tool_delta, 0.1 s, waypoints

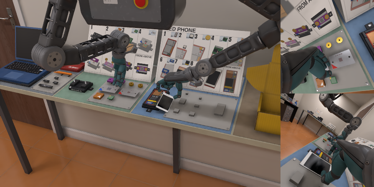R 70 694 1072, -32 94 11, -88 -34 32, 40, tips 15 9 116, 15 85 117, 6 44 74, -10 40 66. L -157 689 1184, -25 77 -59, -6 -62 -79, 15, tips 15 -32 124, 21 -62 126, 4 -62 125, -12 -63 122. Camera 743, -4 54 84, 100 7 0

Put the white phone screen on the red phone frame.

R502494507497501499500t500500500i500500500m500500500r500500500 L500500500499501499501t500501500i500500499m500500500r500500500
